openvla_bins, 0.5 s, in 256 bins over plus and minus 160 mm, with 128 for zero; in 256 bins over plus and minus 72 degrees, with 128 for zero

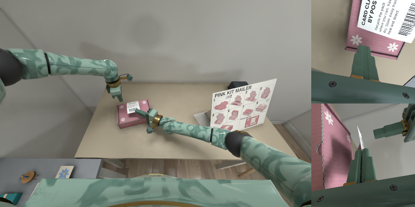R -108 47 617, -88 -34 32, -2 -67 -75, 0. L -211 -25 628, 1 62 78, 26 76 -60, 0. Base. Head 0 52. Camera 637, 0 -62 -79

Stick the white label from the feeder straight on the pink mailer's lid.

127 132 133 128 128 128 0 146 127 134 128 128 128 0 128 128 128 128 128
